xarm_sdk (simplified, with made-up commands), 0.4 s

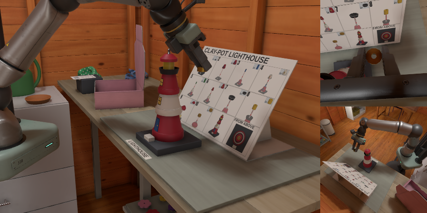R 680 98 263, 46 43 -78, 69 -72 1, 26. Base. Camera 838 -708 392, -31 91 -29, 95 33 1
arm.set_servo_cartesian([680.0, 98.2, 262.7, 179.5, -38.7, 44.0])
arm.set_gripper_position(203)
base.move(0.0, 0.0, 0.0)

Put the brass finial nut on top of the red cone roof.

arm.set_servo_cartesian([612.9, 121.2, 323.7, 179.7, -38.4, 46.1])
arm.set_gripper_position(0)
